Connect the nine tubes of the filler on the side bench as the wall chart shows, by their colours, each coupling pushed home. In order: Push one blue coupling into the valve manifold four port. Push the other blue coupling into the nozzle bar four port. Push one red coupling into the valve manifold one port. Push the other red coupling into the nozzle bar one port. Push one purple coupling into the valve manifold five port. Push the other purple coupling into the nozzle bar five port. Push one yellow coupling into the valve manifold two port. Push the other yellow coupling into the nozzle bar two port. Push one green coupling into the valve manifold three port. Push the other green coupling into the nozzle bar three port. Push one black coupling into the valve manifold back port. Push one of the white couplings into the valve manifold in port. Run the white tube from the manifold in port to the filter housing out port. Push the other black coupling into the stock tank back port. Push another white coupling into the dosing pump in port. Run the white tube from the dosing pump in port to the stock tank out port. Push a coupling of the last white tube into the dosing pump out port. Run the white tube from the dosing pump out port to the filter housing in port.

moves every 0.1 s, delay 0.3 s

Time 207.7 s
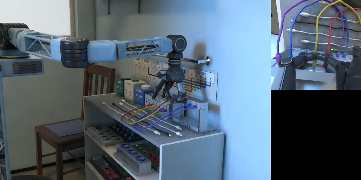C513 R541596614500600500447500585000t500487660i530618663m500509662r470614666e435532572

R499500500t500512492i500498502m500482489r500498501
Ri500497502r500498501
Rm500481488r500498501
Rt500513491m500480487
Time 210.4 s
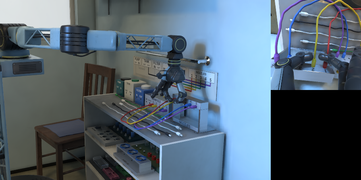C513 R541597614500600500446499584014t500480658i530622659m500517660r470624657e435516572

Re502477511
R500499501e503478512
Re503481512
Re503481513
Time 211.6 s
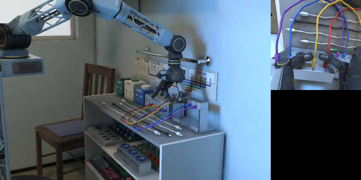C513 R541596614500600500447500585014t500480658i530622659m500518660r470624657e440477590

R495476499
R484471496
R470473495
R459482503501501500500
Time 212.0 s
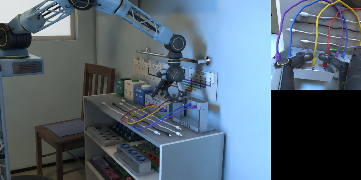C513 R541594614500600500447500585014t500480658i530622659m500518660r470624657e440471596

R452492513
R450498521500501501500
R452499525500502501500
R454499528
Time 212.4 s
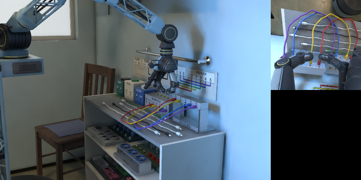C513 R530583613501600500447500585014t500480658i530622659m500518660r470624657e430457593

R456499532501502501500
R461499537501503501500
R466500542500504501500
R469501545500506501500
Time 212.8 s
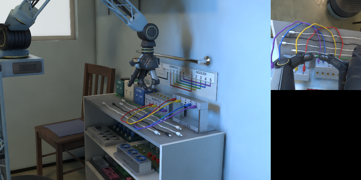C513 R509583624501600500449501586014t500480658i530622659m500518660r470624657e421443596

R470503546501510501500
R471504546501513501500
R472505546501515501500e504488531
R473506547500516501500e504490533
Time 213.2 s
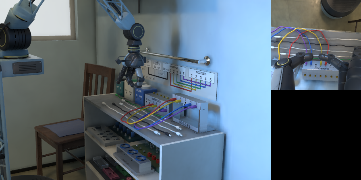C513 R494583642501600500455501590014t500480658i530622659m500518660r470624657e417433606

R473506547500517501500e504491536
R473507547501518500500
R473507547501518500500
R474509547500516501500
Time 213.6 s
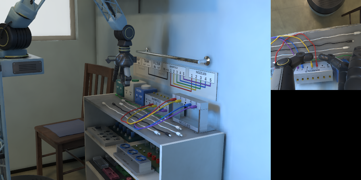C513 R482585662501600500477500597014t500480658i530622659m500518660r470624657e419428621

R475509546500515501500
R475509545499514501500e507502533
R476508543497512501500e511507527
R485506530497508501500e508506520
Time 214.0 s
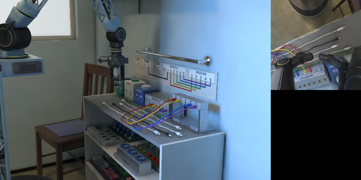C513 R470589683500600500503500600014t500480658i530622659m500518660r470624657e421424639

R494502513e503502509
hold
hold
hold
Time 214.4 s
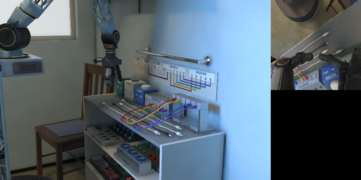C513 R461592701499600496521504598014t500480658i530622659m500518660r470624657e424426653

hold
hold
hold
R501500499
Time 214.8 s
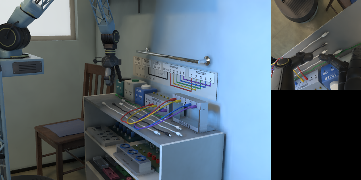C513 R461592701499600497521504598014t500480658i530622659m500518660r470624657e424426653

hold
hold
hold
R495502508498503500500e504503505
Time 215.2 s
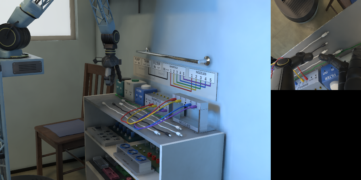C513 R461592701499600497521503598014t500480658i530622659m500518660r470624657e424426652

R491504516497505501500e506505514
R490505520496505501500
R490504520496505501500
R490505519496505501500e498501534
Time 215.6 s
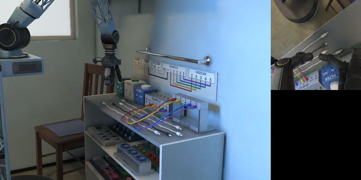C513 R460593703498600495524505597014t500480658i530622659m500518660r470624657e425427653

R491507518497504501500e493500542
R491509519496504501500e492501544
R492509517496504501500e493503543
R492510517496504501500e492504542
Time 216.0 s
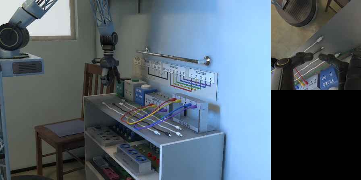C513 R456595711496599490532511594014t500480658i530622659m500518660r470624657e426428665

R493513515496504501500e494508539
R498528506e506518533
R505542497e518527526
R507538494
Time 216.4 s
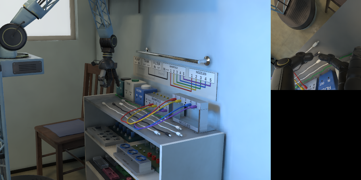C513 R453600719493599484537517591014t500480658i530622659m500518660r470624657e423429683

R503526496
R501515497
R501510497
R502506496
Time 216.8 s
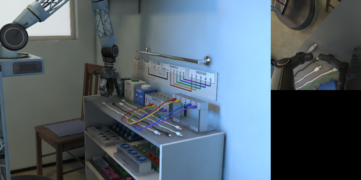C513 R454615718492598483538519590014t500480658i530622659m500518660r470625657e429439695

R503503495
R504501493
R505500491
R506499488
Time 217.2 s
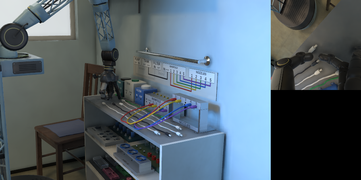C513 R454619717492598483538519591014t500480658i530622659m500518660r470625657e431443696

R508500485
R509500484r500499501
R508500484
R506500488
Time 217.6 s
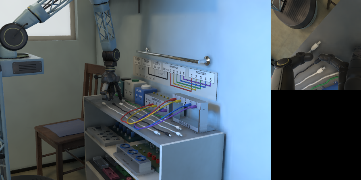C513 R457619712493598483538518591014t500480658i530622659m500518660r470625657e432443694

R504500493
R502499497
R500498499
R498492502r500501500
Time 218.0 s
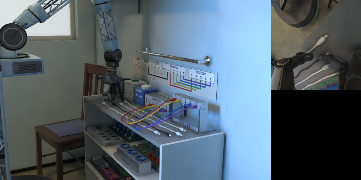C513 R460619706493598483538518591014t500480658i530622659m500518660r470624657e434443689

R498485504
R498478503
R498477502
R499485501
